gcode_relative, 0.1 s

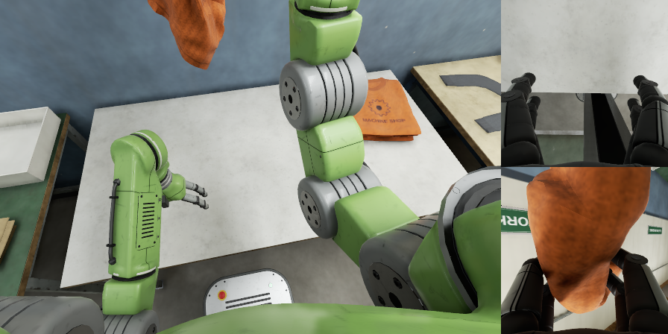R 584 -11 795, 78 55 -32, -58 82 0, 11, tips 18 -12 145, 18 15 145, -18 12 146, -18 -13 146. L 360 145 199, 0 0 -100, 0 -100 0, 126, tips 18 74 147, 18 -74 147, -18 -74 147, -18 74 147. Base. Head -10 60. Camera 98 -12 806, 49 -9 -87, -18 -98 0

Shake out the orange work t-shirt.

T1 G91 G1 X-1.0 Y-0.2 Z12.5 A0.0 B0.0 C0.0 S0.0
T2 G91 G1 X0.2 Y0.5 Z-0.1
